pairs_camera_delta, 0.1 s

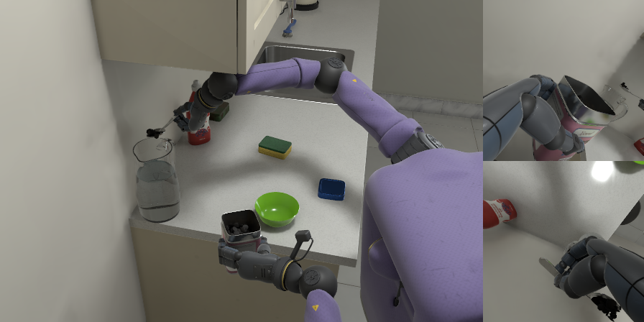R -169 -124 1340, -83 -12 54, 13 90 41, 0, tips 17 34 104, 26 46 105, 7 46 105. L 2 176 1063, -25 -30 92, 97 -14 22, 67, tips 16 0 106, 26 -83 106, 7 -83 106. Camera 929, 0 -81 -58

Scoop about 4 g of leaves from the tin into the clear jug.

R: position x=+0 y=+0 z=+0 rotation rx=+0.5 ry=+0.1 rz=-0.2 thumb thumb_x=+1 thumb_y=+19 thumb_z=-8 index index_x=+0 index_y=-11 index_z=-5 middle middle_x=+0 middle_y=-15 middle_z=-11 | L: position x=+0 y=+0 z=+0 rotation rx=-0.1 ry=+0.0 rz=+0.0 grip=-14 thumb thumb_x=+2 thumb_y=-34 thumb_z=-3 index index_x=+0 index_y=+27 index_z=-3 middle middle_x=+0 middle_y=+15 middle_z=+0
